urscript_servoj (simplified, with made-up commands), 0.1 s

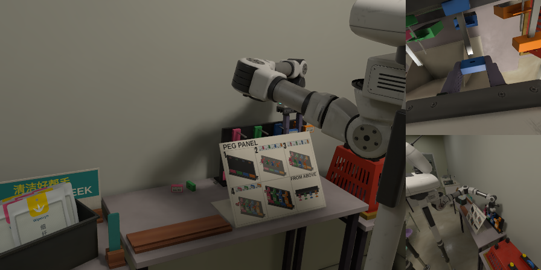R joints -8 100 96 89 74 87 -62, 673 -323 211, -10 3 -99, -30 -95 0, 41. Torso joints 629. Base. Camera -145 892 702, 68 -65 -34, -68 -73 4
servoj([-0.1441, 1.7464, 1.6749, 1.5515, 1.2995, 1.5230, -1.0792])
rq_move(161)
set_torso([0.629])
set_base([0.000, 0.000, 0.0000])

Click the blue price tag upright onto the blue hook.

servoj([-0.1373, 1.7450, 1.6763, 1.5343, 1.2996, 1.5256, -1.0695])
rq_move(184)
set_base([0.000, 0.000, -0.0001])
